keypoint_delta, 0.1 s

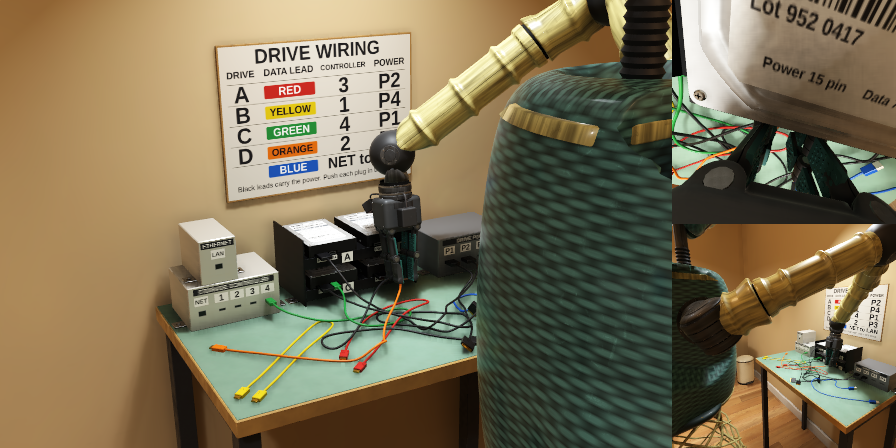R 110 564 1466, 6 99 -13, 90 0 43, 19. Base. Camera 619, -1 30 95, 100 3 0

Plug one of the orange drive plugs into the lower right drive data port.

R500486499496500498504500502 B500500500
